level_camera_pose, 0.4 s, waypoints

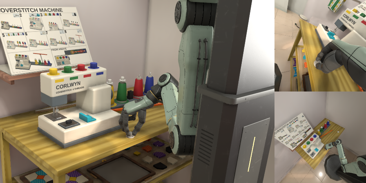R 8 590 1248, -11 99 -1, -99 -11 -9, 7, tips 20 42 148, 30 67 150, 8 69 150, -13 49 71. Base. Camera 615, 2 31 95, 100 -6 0
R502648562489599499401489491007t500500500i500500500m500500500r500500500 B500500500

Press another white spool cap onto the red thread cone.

R502642563489599499401489492000t501512497i499493498m500495498r500501496
